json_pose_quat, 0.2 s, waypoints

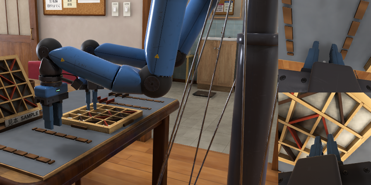R 478 42 781, 0 0 -100, 75 66 0, 14. L 417 318 802, 0 0 -100, 1 -100 0, 26. Base. Camera -249 1004 1120, 46 -86 -23, -88 -47 1
{"right": {"position": [0.478, 0.042, 0.781], "rotation": [0.001, 0.413, 0.911, 0.000], "gripper": 0.014}, "left": {"position": [0.417, 0.318, 0.802], "rotation": [0.000, 1.000, 0.004, 0.001], "gripper": 0.026}, "base": [0.000, 0.000, 0.000]}

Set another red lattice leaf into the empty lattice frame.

{"right": {"position": [0.489, 0.002, 0.784], "rotation": [0.001, 0.470, 0.883, 0.000], "gripper": 0.024}}
